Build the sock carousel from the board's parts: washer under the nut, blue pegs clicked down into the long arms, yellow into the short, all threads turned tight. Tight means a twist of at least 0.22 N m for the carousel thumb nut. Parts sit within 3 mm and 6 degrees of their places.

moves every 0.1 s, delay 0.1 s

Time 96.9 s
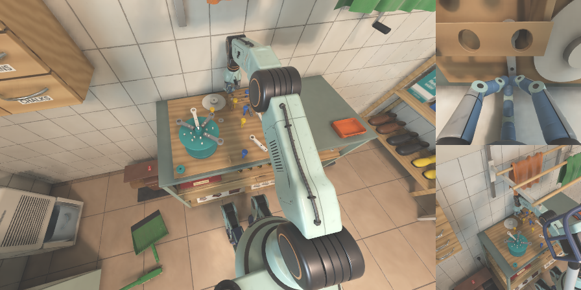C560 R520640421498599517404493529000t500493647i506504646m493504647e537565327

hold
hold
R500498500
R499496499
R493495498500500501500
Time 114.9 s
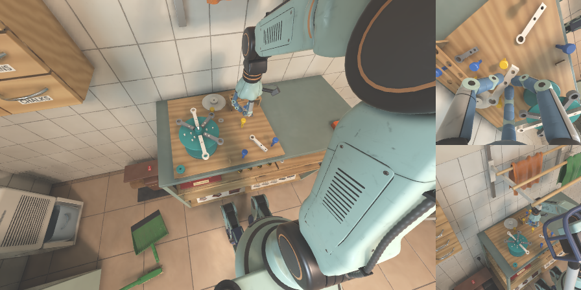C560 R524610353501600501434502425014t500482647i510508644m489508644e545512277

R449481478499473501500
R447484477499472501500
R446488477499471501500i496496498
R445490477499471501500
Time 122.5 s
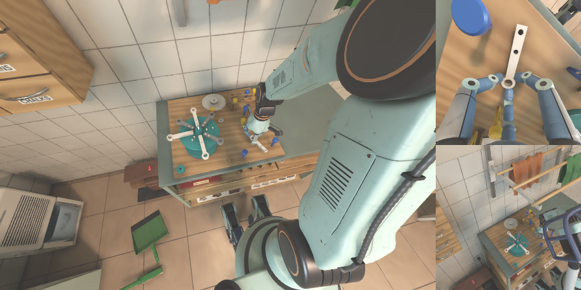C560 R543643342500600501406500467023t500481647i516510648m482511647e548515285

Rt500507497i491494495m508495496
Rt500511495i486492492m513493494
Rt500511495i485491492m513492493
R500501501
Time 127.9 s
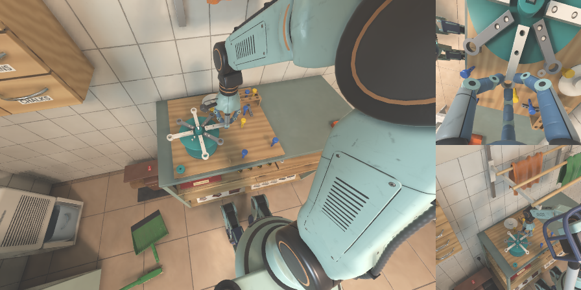C560 R511616342500600495503505600020t500483647i515509647m483510646e542512277

R498501499
hold
R500501500
hold
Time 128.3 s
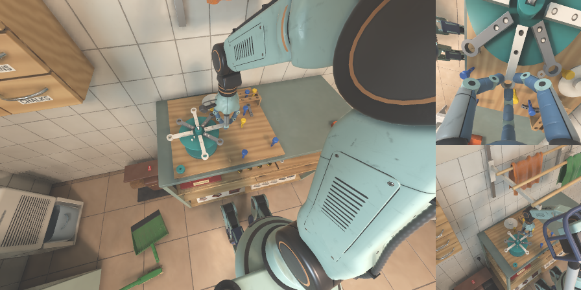C560 R510617342500600495503505600019t500483646i515508647m484510646e542513277

R501502500
R501502500
hold
hold
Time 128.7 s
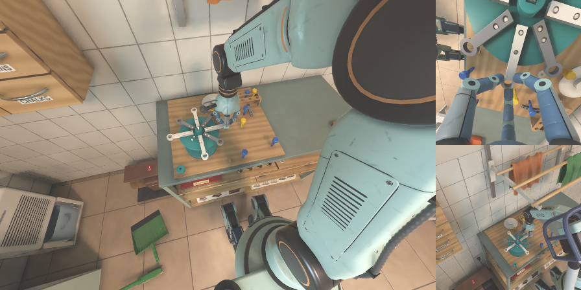C560 R511618342500600495503505600019t500483646i515508647m484510646e542513277

R500501499500502500500
R500502498500503500500
R500502498500503500500
Rt499510495i487493493
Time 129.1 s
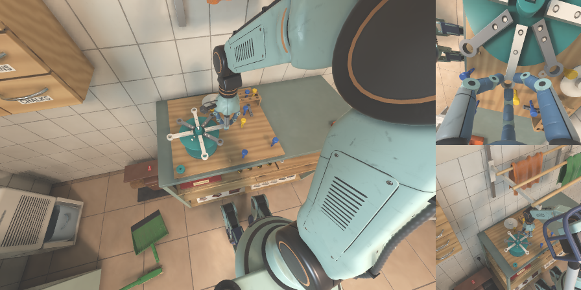C560 R511618342500600495506505600019t500483646i515508647m484510646e542513277

R500500500500500500500
hold
Rt499508497i490494496m509494496
Rt500503499i497498499m503498499
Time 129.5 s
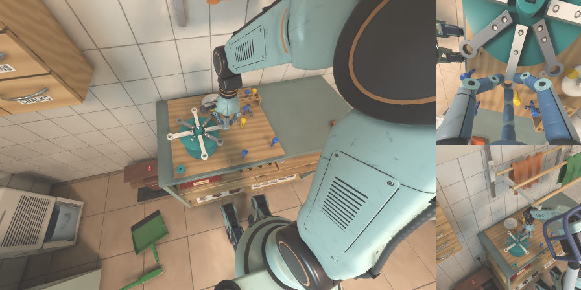C560 R511618342500600495506505600019t500483646i515509647m484510646e542513277

R500499500t500499500i501500500m499501500
Rt500497500i503501500m498502500
R500498500t500495499i504502499m496502499
R500493500t500496500
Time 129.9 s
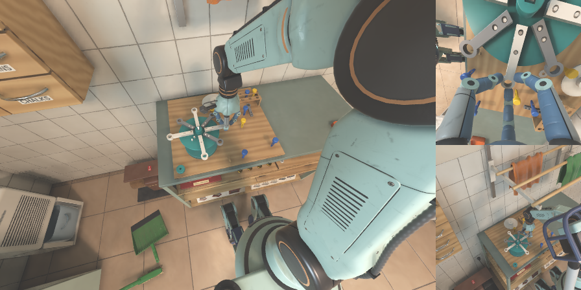C560 R511618342500600495506505600025t500480647i517510648m482511646e542512277

R501487501i504503500m499500500
R503486503501496501500i503502500m500500501
R507490506501491502500t500499500i501501500m500500501
R517499514503479503500
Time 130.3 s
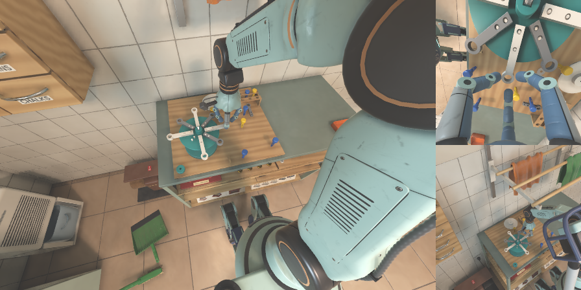C560 R512613343499600496502504600031t500477647i521512647m480512646e543511275

R527507523505468504500
R532512527506461504500
R534514528508458504500
R534515529509458503500
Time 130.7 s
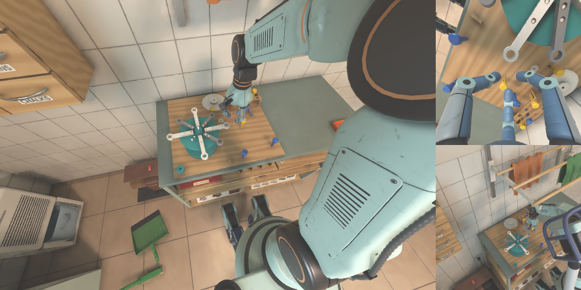C560 R523616353494600501454496589032t500476646i521512647m480512647e546513279

R535515530510457502500
R534515529510457501500
R535516529511457500500
R533518528512459499500
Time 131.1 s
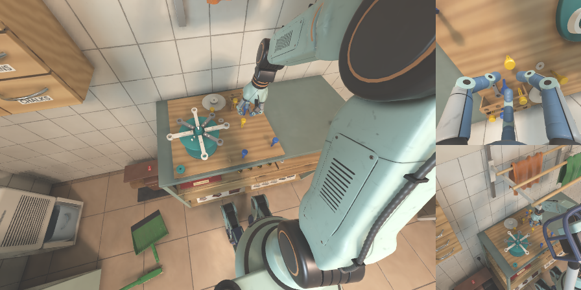C560 R538623366487599510410484541032t500476646i521512647m480512647e550517287

R529519526511463499500
R518519518508476499500
R506517510504489499500
R501510503502496499500
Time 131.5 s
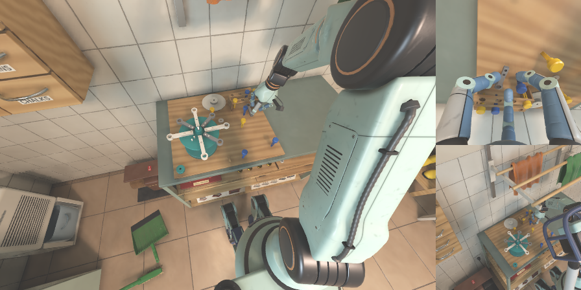C560 R548631375483597516402483497032t500476646i521512647m480512647e553522295

hold
R500500500
hold
R499501500
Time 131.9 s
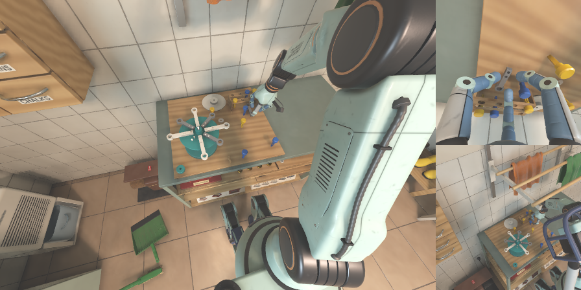C560 R549632376483597517401484494032t500476646i521512647m480512647e553522296

R497506500502502500500
R495510501504503500500
R494512502504502500500
R495513502
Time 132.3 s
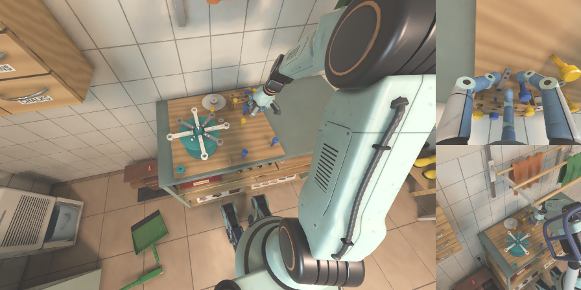C560 R547636377484596521401484496032t500476646i521512647m480512647e552522296

R496513502
R497512502
R498509502
R499507502
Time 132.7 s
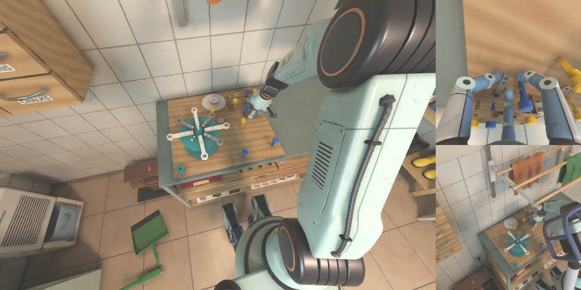C560 R545641378483596521401484496032t500476646i521512647m480512647e552525299

hold
R499501500
hold
hold
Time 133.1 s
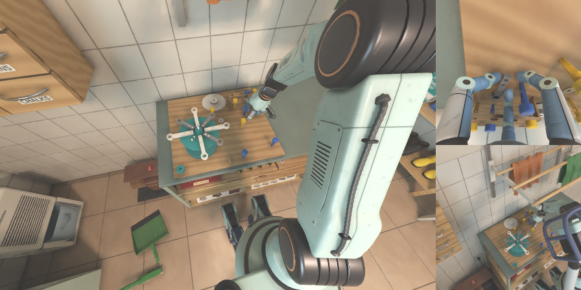C560 R545642378484596522401484496032t500476646i521512647m480512647e552525299

Rt500504501i495497500m504497500
hold
Rt500505500i495497500m505497500
Rt500506500i495497500m505497500
Rt500506500i495497500m505497500
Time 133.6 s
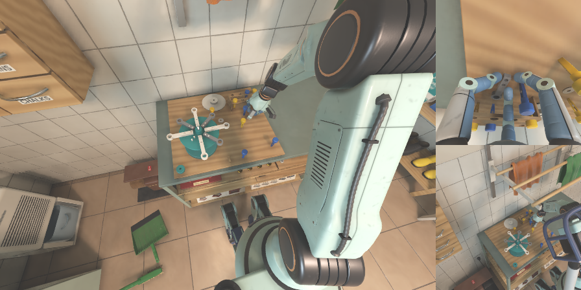C560 R545642378484596522401484496022t500480647i516509647m484509647e552525299

Rt500506500i495497500m505497500
Rt500507499i494497499m505497499
Rt500501499i498499499m505497499
Rt500504498i496497498m504498498
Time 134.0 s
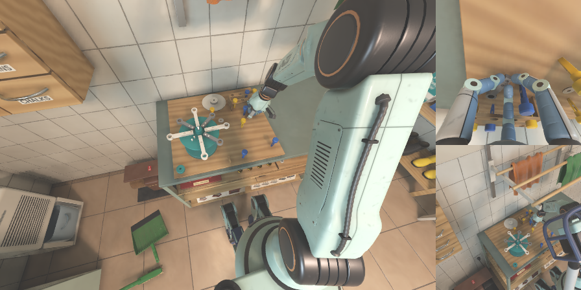C560 R545642378484596522401484496013t500484648i512507648m488507647e552525299

Rt500507497i492495496m507495496
Rt500508496i491494495m508495495
R500500500t500508497
R501499499m506494496
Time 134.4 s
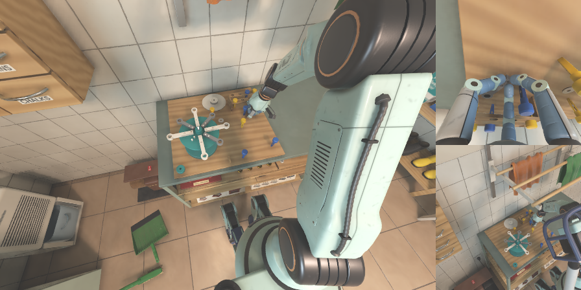C560 R545642378483596522401484496009t500486646i509506646m490507646e552525299

R503498497t500505498i495496497m505494497
R504498493i498498499m503494498
R507499486i500499500m504495497
R511500479m504495497
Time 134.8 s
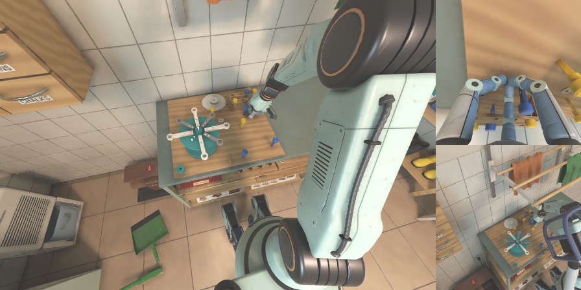C560 R546641376484596522401484496006t500487646i506504645m490506647e552523297

R514500475i501499500
R514499475
R513499476
R512500478
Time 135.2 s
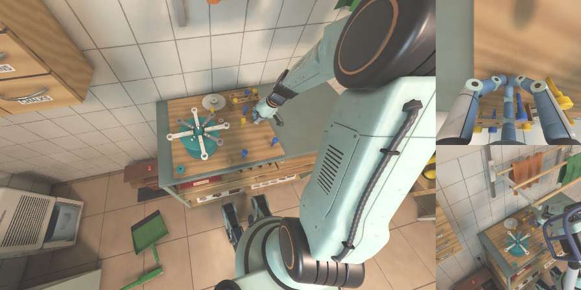C560 R552641365483596522401484496006t500487646i507505645m490506647e554519291

R509500483m505494496
R505500490
R503502495
R501503498499500500500
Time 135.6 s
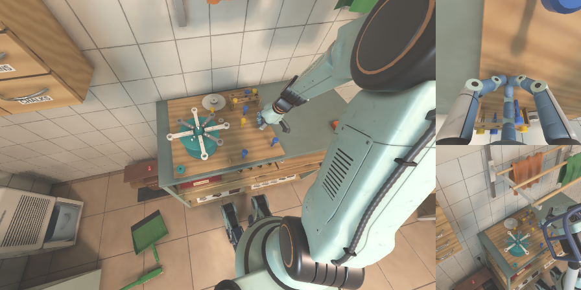C560 R556641359484596522401484496006t500487646i507505645m490506646e554517288

hold
hold
R497500499m507494496
R494499499i501499501
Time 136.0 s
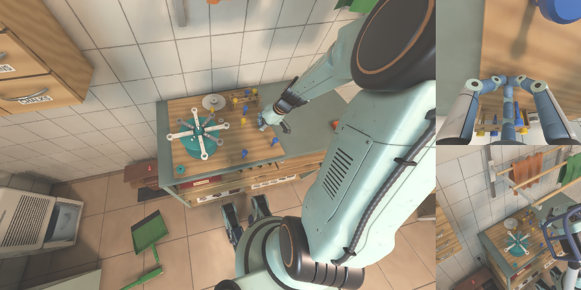C560 R556641358483596521401484497006t500487646i507505645m490505646e554517288

R491499498t499505498
R490499496m506494496
R491500497
R494501498
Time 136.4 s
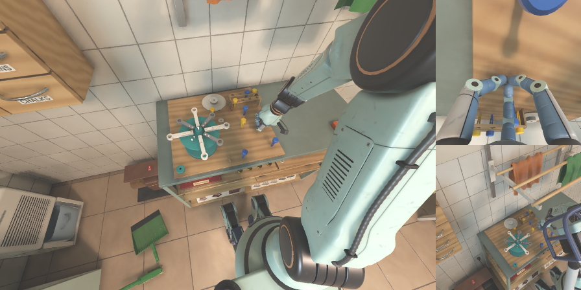C560 R552641357484596521401484496006t500487646i508505646m490506647e553516287

hold
R499501500m507494495
Rt499505498i499499500
Ri499499499
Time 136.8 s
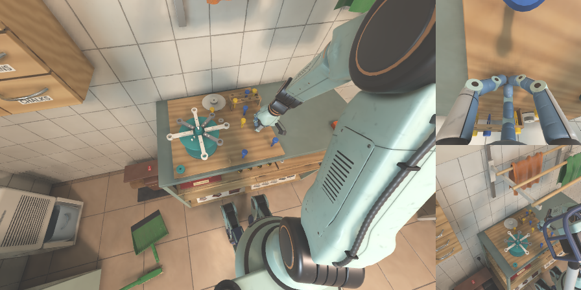C560 R551641357484596521401484497006t500487646i508504646m490506647e553516287

Rt499504498m506495496
Rt500501500i500500499m502498499
Rt500499500i501501500m499501500
Rt500497500i503502501m497502500
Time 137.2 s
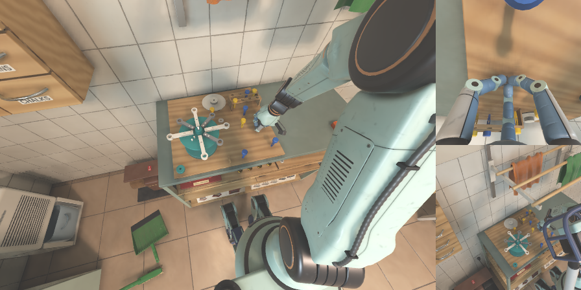C560 R551641357483596521401484497007t500487646i507505645m490506647e553516287

Rt500495500i505503501m495503500
Rt500488500i513507501m488507500
Rt500491500m491505500
hold
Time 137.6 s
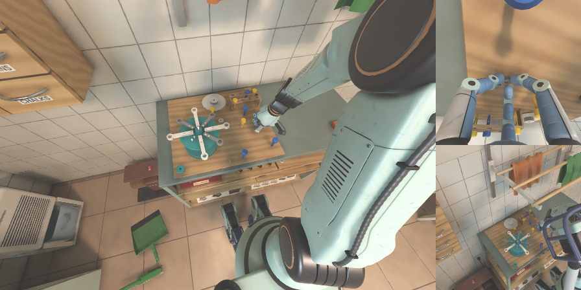C560 R551642357483596521401484497024t500478646i515509646m482510647e553517287

hold
Ri502501500
hold
R500499499
R501497499
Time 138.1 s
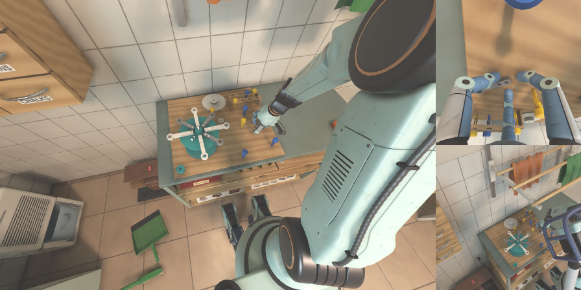C560 R551641357483596521401484497034t500475646i521512646m479512647e553516287

R502491498
R502486498500501500500
R502485500499503500500
R502487505497507500500
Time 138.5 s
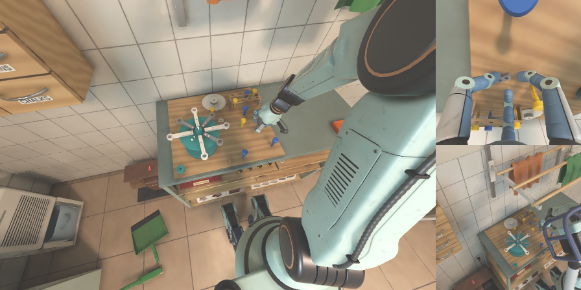C560 R552636356484596521401484499034t500475646i522513646m479512647e553514283

R505493512493518500500
R507497519490529500500
R508501524489536499500
R509503526488540498500
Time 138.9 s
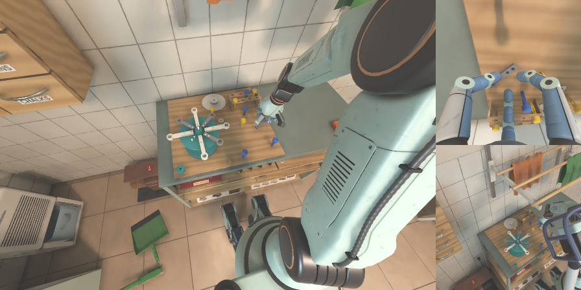C560 R555634363491599513409486538034t500475646i522512646m478512647e553518289

R508504524489539497500
R507505521492535496500
R505507516495525496500
R503508509497513498500
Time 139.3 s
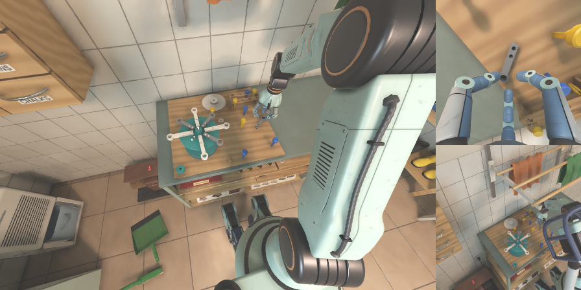C560 R558637372499600502438498579034t500475646i522512646m478512647e553525300

R501506504499506499500
hold
hold
hold
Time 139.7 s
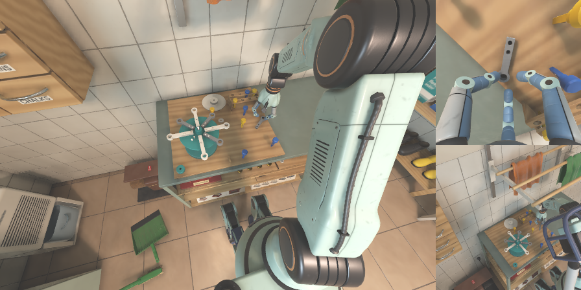C560 R558638373500600501443499582034t500475646i522512646m478512647e553527301

R504501497500502500500
R508502495500505500500
R506505496
R502508499
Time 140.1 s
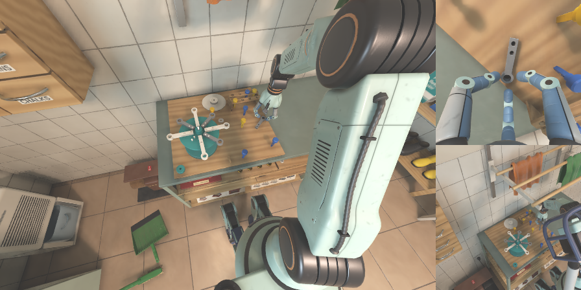C560 R560639372500600502446499584034t500475646i522512646m478512647e553526301

R500510500
R500509500
R500506500
hold
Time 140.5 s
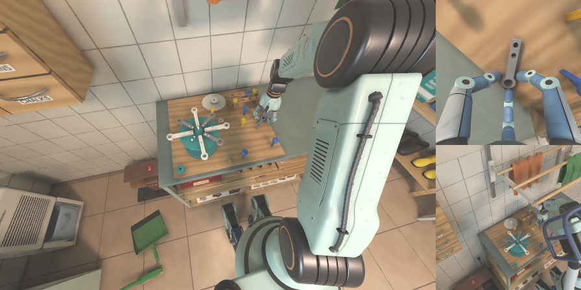C560 R560643372500600501446499584034t500475646i522512646m478512647e554528303

hold
Rt500504500i496498500m504498500
hold
Rt500505500m504498500
Rt500504500i496498500m505498500
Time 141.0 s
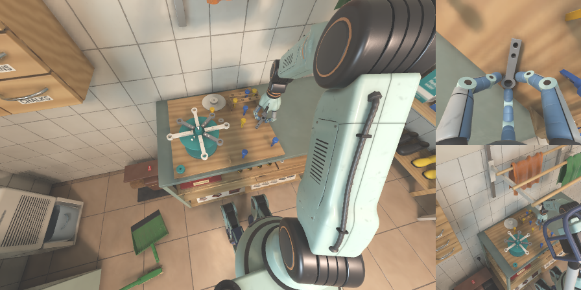C560 R560643372500600502446499584027t500479646i519511646m481511647e554528303

Rt500504500i496498500m505497500
Rt500504500i496498500
Rt500499500i500499500m506497499
Rt500502499i497498499m505497498
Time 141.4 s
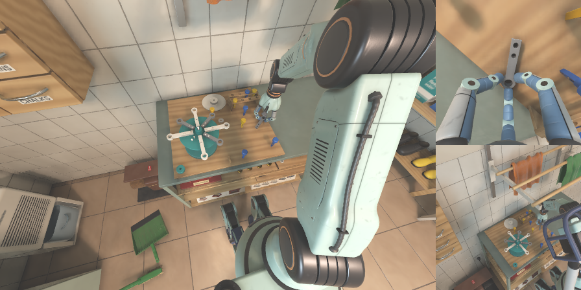C560 R560642372500600502446498584023t500482647i516510647m482510648e554528303

Rt500506497i492495496m510495495
Rt500510496i487493494m513493493
Rt500510495i487493493m513493493
R500498500
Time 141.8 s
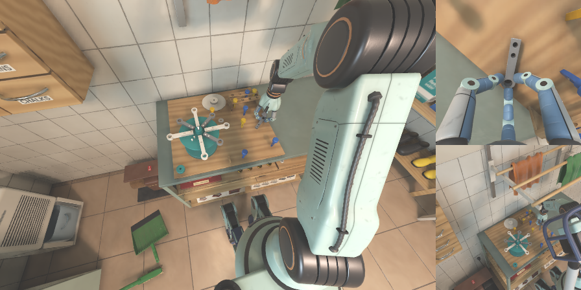C560 R560643372500600502446499584020t500482646i515509646m484509647e554528303

R500496500
R498490499500498500500i489492494m512492494
R494484496500493500500
R482476488500481500500
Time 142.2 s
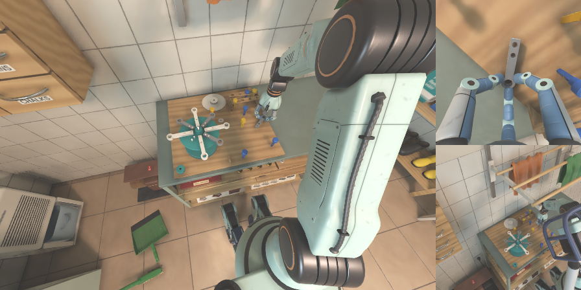C560 R559638371500600502442499582020t500482646i515509646m484509646e553526300

R470469481500469500500
R462466476500461500500
R459466473499458500500
R458466473499457500500
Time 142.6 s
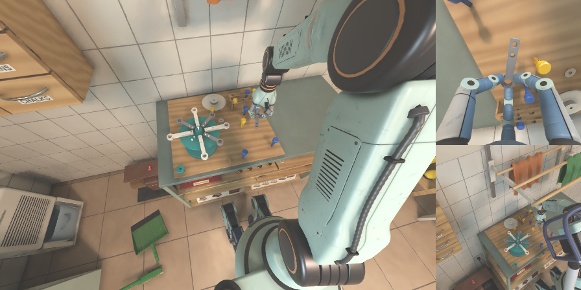C560 R544624361500600502408499539020t500482646i515509646m484509646e548516286

R458466473499456500500
R457466472499455500500
R457467472499455501500
R458472473499456501500t500510496m511492494
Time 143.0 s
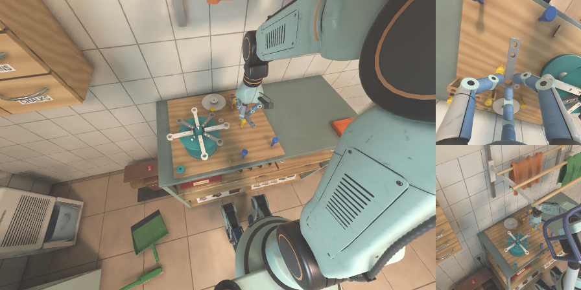C560 R525610349500600502404500473020t500482646i515509646m484509646e546510273

R457476473499456501500
R457483472499456500500
R458490473499457500500
R457495473499456501500
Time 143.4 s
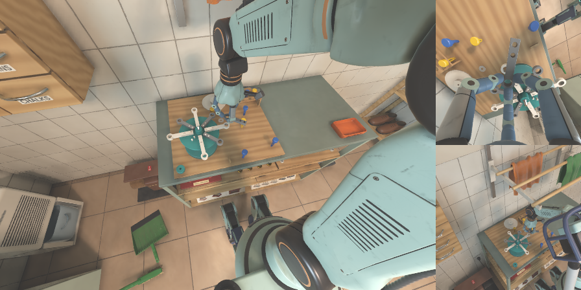C560 R507602336500600501442501419020t500482646i515509646m484509646e546508266

R457498473499456501500
R458500473499456501500
R458500473499457501500
R457501472499456501500
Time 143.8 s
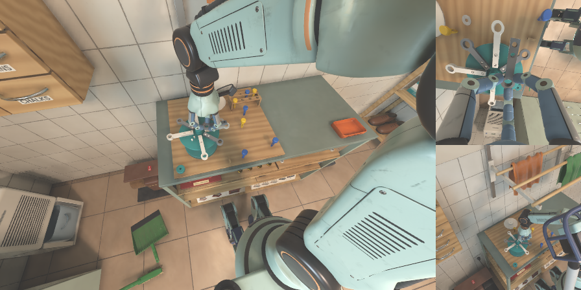C560 R488601324500600500505500400020t500482646i515509646m484509646e544508266

R458503473499457502500
R463515477499462502500i489491494m510492495
R471526482500470501500
R483529489500483501500
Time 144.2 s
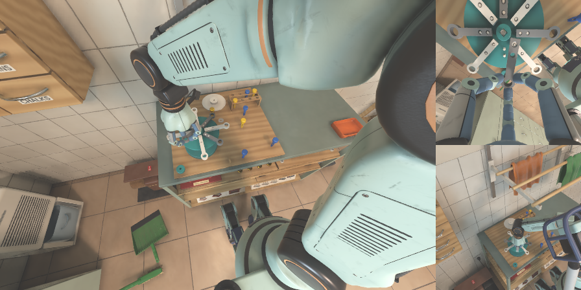C560 R472607314499600500559500419020t500482646i515508646m484509647e537510269

R495523497
R500513500
R501504500
hold
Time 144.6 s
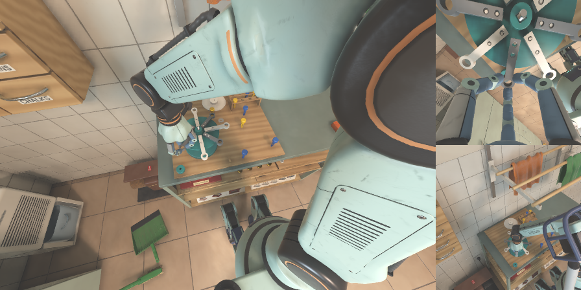C560 R471613313498600499562501422020t500482646i515508646m484508647e535511270

hold
R500502501
R501504501
R501504500500501500500
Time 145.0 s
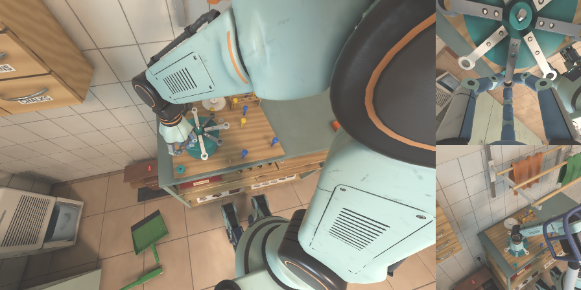C560 R471614313498600499562501421020t500482646i515508646m484508647e535511270

R500503500
R500503500
R500504500
R500505500
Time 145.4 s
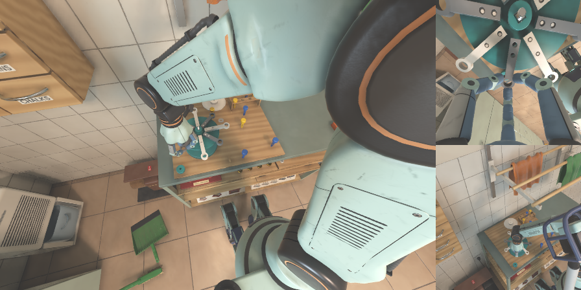C560 R471616313498600499561501421020t500482646i515508646m484508647e534511271

R500505500
R500503500
hold
hold
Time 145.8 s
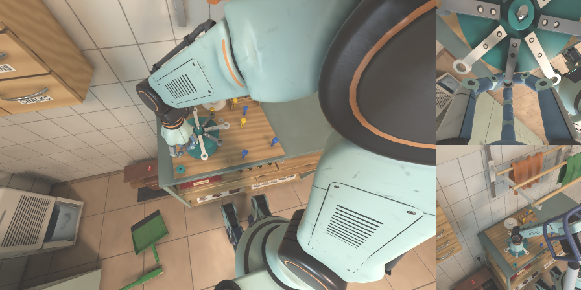C560 R471617313498600499561501421020t500482646i515508646m484508647e534512271

R500501500t500505498i495496497m505496498
R500502500t500499500i499500500m501500500
Rt500498500i502501500m498501500
Rt500496500i504502500m496502500
R500499500t500490500i510506500m491506500
